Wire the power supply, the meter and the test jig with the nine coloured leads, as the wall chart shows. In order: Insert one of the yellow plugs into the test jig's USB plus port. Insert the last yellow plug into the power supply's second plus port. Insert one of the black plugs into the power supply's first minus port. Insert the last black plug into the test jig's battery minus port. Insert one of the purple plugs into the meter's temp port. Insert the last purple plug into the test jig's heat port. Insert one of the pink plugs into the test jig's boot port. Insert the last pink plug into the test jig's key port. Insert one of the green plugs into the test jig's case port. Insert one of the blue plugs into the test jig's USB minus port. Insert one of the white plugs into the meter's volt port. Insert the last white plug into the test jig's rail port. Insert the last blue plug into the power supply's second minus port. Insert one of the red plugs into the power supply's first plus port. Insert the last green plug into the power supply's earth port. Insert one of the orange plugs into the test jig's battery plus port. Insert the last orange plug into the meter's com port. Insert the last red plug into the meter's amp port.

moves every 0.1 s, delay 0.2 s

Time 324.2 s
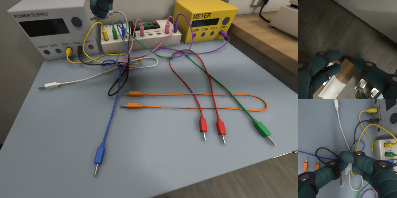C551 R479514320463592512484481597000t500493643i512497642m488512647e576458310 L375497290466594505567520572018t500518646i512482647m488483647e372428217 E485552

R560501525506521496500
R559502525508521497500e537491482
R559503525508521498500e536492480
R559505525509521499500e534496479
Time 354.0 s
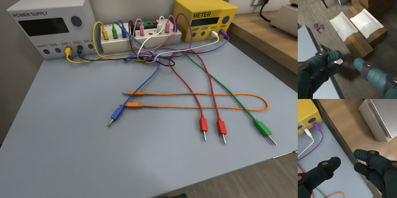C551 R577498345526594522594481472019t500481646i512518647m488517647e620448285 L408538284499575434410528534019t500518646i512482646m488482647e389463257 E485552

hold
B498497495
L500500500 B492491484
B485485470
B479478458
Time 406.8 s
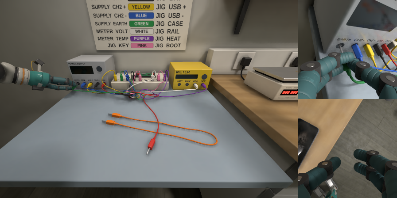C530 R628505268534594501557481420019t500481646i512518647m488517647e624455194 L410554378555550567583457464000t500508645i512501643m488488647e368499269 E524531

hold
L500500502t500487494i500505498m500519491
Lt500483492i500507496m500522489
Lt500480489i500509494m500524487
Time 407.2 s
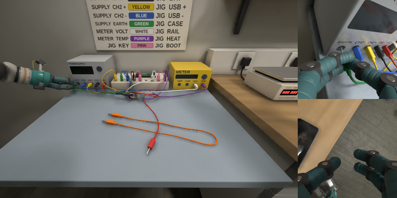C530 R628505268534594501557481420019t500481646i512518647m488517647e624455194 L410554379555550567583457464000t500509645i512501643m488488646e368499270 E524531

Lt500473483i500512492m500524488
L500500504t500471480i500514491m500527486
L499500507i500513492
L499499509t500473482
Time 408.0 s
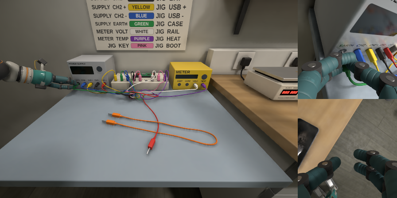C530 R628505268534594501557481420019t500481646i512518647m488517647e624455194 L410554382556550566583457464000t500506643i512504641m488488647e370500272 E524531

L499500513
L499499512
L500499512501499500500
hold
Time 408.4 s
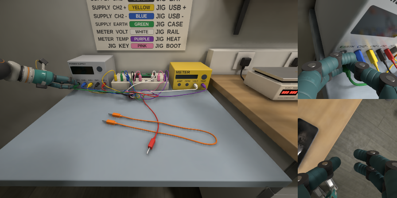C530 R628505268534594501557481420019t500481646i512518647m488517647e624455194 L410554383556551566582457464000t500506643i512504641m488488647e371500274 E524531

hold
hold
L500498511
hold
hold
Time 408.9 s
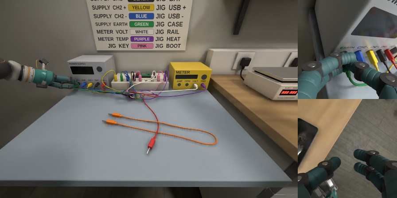C530 R628505268534594501557481420019t500481646i512518647m488517647e624455194 L410554383556551566582456464000t500506643i512504641m488488646e371500274 E524531

L500498507
hold
hold
L500498502
L500498498
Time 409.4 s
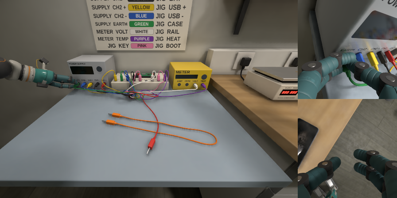C530 R628505268534594501557481420019t500481646i512518647m488517647e624455194 L410554384555551566583457464000t500506643i512504641m488488646e371500275 E524531

L500498498
hold
hold
L500499499
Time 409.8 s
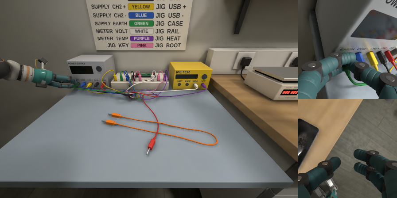C530 R628505268534594501557480420019t500481646i512518647m488517647e624455193 L410554383555550567583457464000t500506643i512504641m488487647e370499273 E524531

R500498500 L500500500500500500500
hold
hold
hold
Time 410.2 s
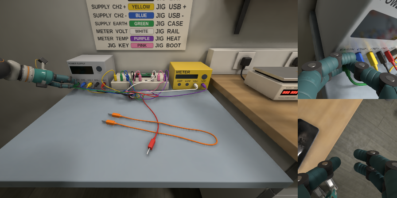C530 R628505268534594501556481420019t500481646i512518647m488517647e624455194 L410554383555550567583457464000t500506643i512504641m488487647e371500273 E524531

Lt500477486i500510494m500525488
Lt500490495i500504498m500511496
Lt500501500i500499500m500499500
Lt500502500i500498500m500498500
Lt500503500i500496500m500497500
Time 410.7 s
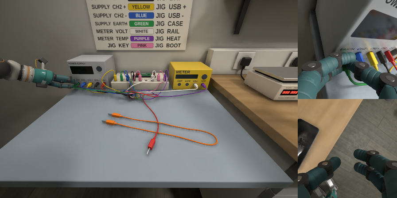C530 R628505268534594501557481420019t500481646i512518647m488517647e624455194 L410554383555550567583457464000t500507643i512503641m488487647e371500273 E524531

Lt500504499i500495500m500497499
Lt500507500i500486503m500496499
Lt500507501i500485504
Lt500506502i500487504m500499500
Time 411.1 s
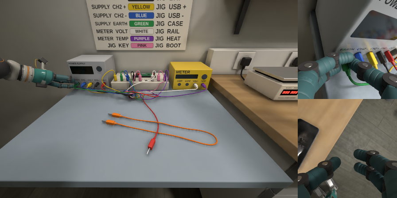C530 R628505268534594501557481420019t500481646i512518647m488517647e624455194 L410553383555550567583457464003t500511643i512499641m488483647e371500273 E524531

Li500492503m500501500
Li500493503m500502500
R500500500 Li500492503
Li500492503
Li500491503
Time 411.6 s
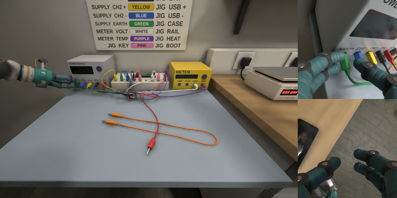C530 R628505268534594501557481420019t500481646i512518647m488517647e624455194 L410553383555550567583457464016t500518645i512488645m488482647e370500273 E524531

L499500500i500490503
L495492495i500489504
L490482489499499500500i500489503
L495479486493497504500
L504483485485495509500i500502499
L509486485481494511500i500506498e498429519
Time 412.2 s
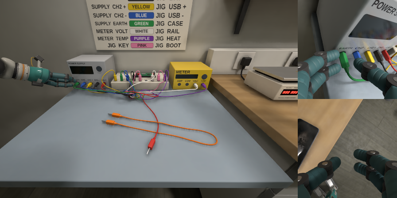C530 R628505268534594501557480420019t500481646i512518647m488517647e624455194 L408550380554551567583457465020t500518645i512478648m488483647e367496270 E524531

L510491486481492511500e506444518
L513496488482491510500e511465519
L516498489482491510500
L520498489481490510500
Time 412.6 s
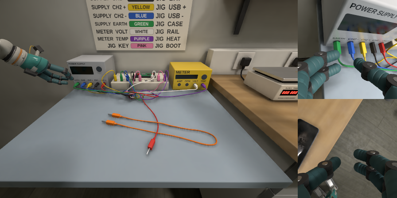C530 R628505268534594501556481420019t500481646i512518647m488517647e624455194 L410545373540572556591463482019t500518645i512481647m488483647e365470276 E524531

L532499483478486511500
L545500476478482512500
L553499471482479512500
L556499469486479512500
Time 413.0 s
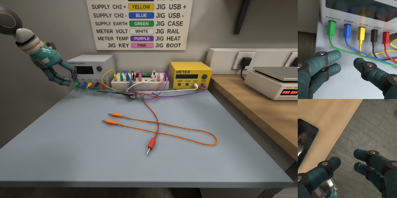C530 R628505268534594501556480420019t500481646i512518647m488517647e624455194 L419545367521591537597476505018t500518645i512482646m488483647e371466285 E524531

L557500468491479511500
L557501467496479512500
L556501467501479515500e555516532
L554501468504479519500e568515532
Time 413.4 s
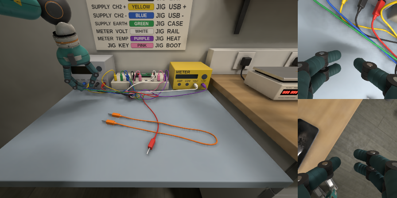C530 R628505268534594501556480420019t500481646i512518647m488517647e624455194 L442544354495598520593497537018t500518645i512483646m488483647e385473298 E524531

L550502471508479525500e583509529
L544504475510480529500e594500523
L535507481510483529500e593494513
L524512486508487526500e580498502
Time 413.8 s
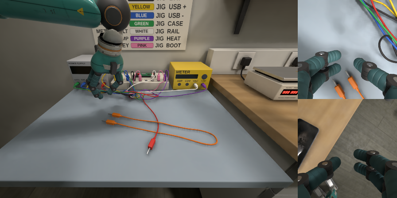C530 R628505268534594501556480420019t500481646i512518647m488517647e624455194 L463545341462591520575517564018t500518645i512483646m488483647e413480311 E524531

L512516492506492516500e553501496
L504518497503497506500e526502496
L500512500501499501500e510502498
L500506500
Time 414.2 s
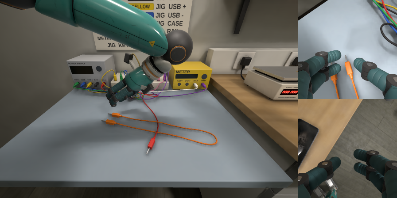C530 R628505268534594501556480420019t500481646i512518647m488517647e624455194 L473548335429568520552530580018t500518645i512483646m488483647e446478314 E524531

hold
hold
hold
hold
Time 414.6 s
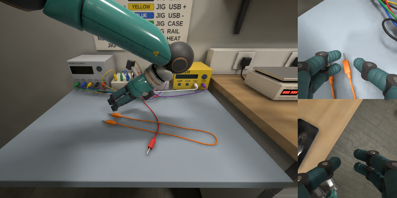C530 R628505268534594501557481420019t500481646i512518647m488517647e624455194 L473551335429567520551530581018t500518645i512483646m488483647e448479313 E524531

L500501499
L500502499
hold
hold
hold
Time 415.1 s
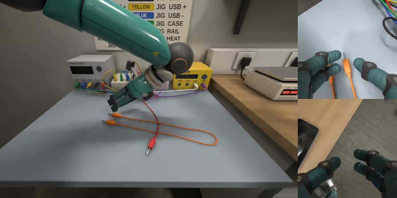C530 R628505268534594501557481420019t500481646i512518647m488517647e624455194 L473552335429567520551530581018t500518645i512483646m488483647e448479313 E524531

L499501500
L499503499499500500500
L498505498499501501500e502499500
L498506498e503497500
L499505498500501500500e502497500
L499505498e502499500
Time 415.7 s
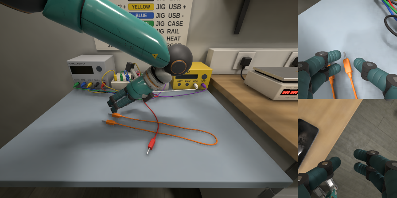C530 R628505268534594501557481420019t500481646i512518647m488517647e624455194 L473553334428567520551531580018t500518645i512483646m488483647e449479313 E524531

L499505498499501500500e502499500
L499506499e503499499
L500505500e504498499
L500505501e505497499
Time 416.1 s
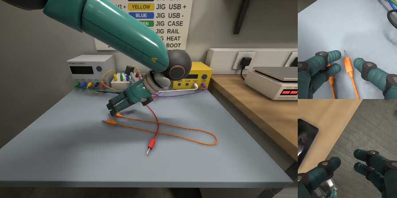C530 R628505268534594501557481420019t500481646i512518647m488517647e624455194 L472555334429567520552532579018t500518645i512483646m488483647e450479313 E524531

L500506500e505499500
L500505500
L500505500
L500505500
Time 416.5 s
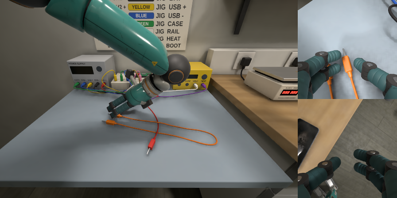C530 R628505268534594501557481420019t500481646i512518647m488517647e624455194 L472558334428567520552532579018t500518645i512483646m488483647e451478313 E524531

L500507499t500501501
L500500500
L499498499t500504502
hold
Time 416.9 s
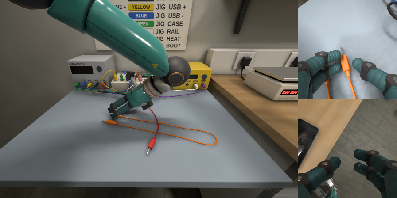C530 R628505268534594501557481420019t500481646i512518647m488517647e624455194 L472559334428567521552531579016t500516644i512483646m488483647e452479313 E524531

hold
L500500500t500503501
hold
Lt500497500i500504500m500504500
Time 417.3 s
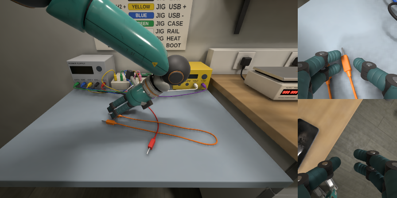C530 R628505268534594501557481420019t500481646i512518647m488517647e624455194 L472558334429567520552532579018t500518646i512483646m488483647e452478313 E524531

L500501499t500495500m500505500
R500500500 L500502499t500495500i500504500m500505500e504497500
L500502500t500495500i500505500m500505500e506495499
L501502500t500495500i500505500m500505500e505496499
L500502500t500499500i500505500m500501500e503498500
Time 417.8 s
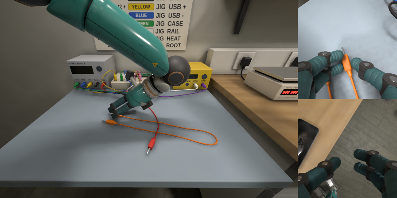C530 R628505268534594501557481420019t500481646i512518647m488517647e624455194 L472559334428567520552532579009t500513645i512486646m488487647e452478313 E524531

Lt500501500i500505500
Li500505500
Lt500499500i500500499m500503499
Lt500487494i500508496m500512495
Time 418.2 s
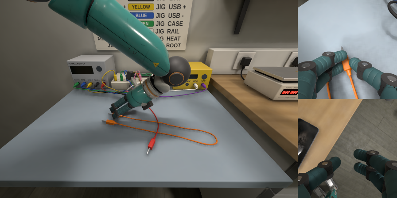C530 R628505268534594501557480420019t500481646i512518647m488517647e624455194 L472559334428567520552532579004t500512645i512492647m488487647e454476313 E524531

L500500500t500475487i500516491m500521490
L500497500t500469480i500522487m500528485
L500493500t500475484i500515491m500528486
L500489500t500481489i500509495m500525488
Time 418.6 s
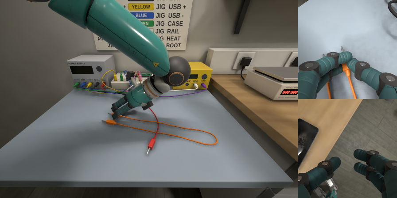C530 R628505268534594501557481420019t500481646i512518647m488517647e624455194 L472559334428567520552532579000t500507644i512500643m488487647e454476313 E524531

L500487500t500488494i500504499m500521491
L500486500t500491496i500501500m500518492
L500486500e500486501
L500489500e503485500
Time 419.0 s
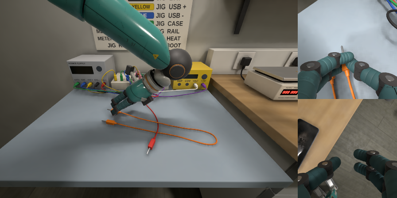C530 R628505268534594501556481420019t500481646i512518647m488517647e624455194 L472554334428567520552532579000t500507644i512501643m488487648e453473313 E524531

L501492501e503488500
L500496500e502494500
hold
hold
